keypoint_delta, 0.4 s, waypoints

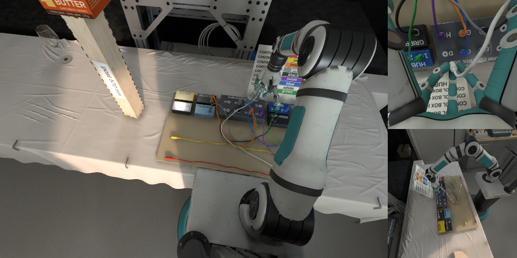R 346 711 578, -5 98 -17, -35 14 93, 83, tips 0 -118 127, 112 -37 129, 11 9 147, -9 14 147, -8 -7 145. Base. Camera 870, 0 88 47, 100 0 0

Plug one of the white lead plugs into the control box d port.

R528539501486502511512498489t500500500m491493494r499500500l508506495 B500500500
